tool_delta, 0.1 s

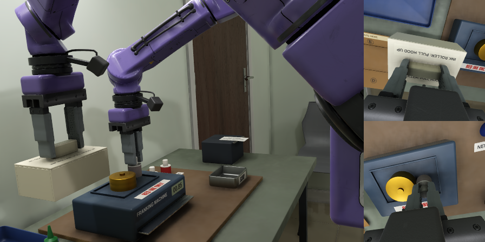R -129 219 814, 0 100 0, 49 0 87, 14. L -215 131 596, 0 100 0, 47 0 88, 55. Base. Camera 1154, -1 17 99, 100 7 0

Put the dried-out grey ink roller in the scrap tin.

R491515469500500500486 L500500500500500500490 B500500500
